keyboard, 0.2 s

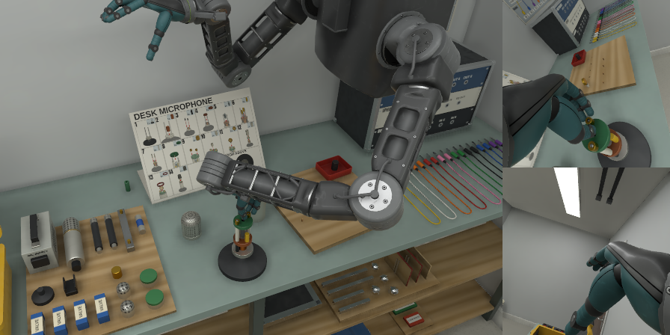R -251 380 926, -57 57 -59, -59 -79 -19, 96, tips 15 -12 123, 21 106 124, 4 106 125, -13 107 122. L 6 823 852, 0 100 -1, -59 -1 -81, 14, tips 15 -32 124, 24 -61 125, 6 -60 125, -10 -43 57. Base. Camera 1009, 1 62 78, 100 -2 0

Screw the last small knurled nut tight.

L> q23 z3 thumb 0 0 1 ring 0 2 4
